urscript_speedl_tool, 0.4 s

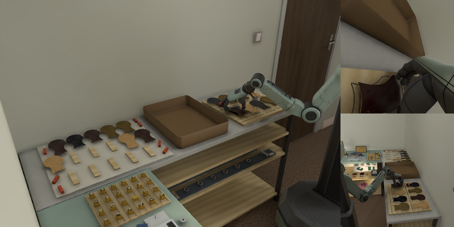R 391 828 1682, 13 90 41, -98 5 21, 83, tips 19 5 149, 31 108 150, 8 106 150, -13 49 78. Base. Camera 879, -1 45 89, 100 2 0

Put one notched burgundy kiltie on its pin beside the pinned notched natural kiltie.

speedl(in_tool([0.006, 0.002, 0.014, 0.00, 0.00, 0.00]), a=5)
rq_move(75)
set_thumb([0.000, 0.000, 0.000])
set_index([0.000, 0.000, 0.000])
set_middle([0.000, 0.000, 0.000])
set_ring([0.000, 0.000, 0.000])
set_base([0.000, 0.000, 0.000])
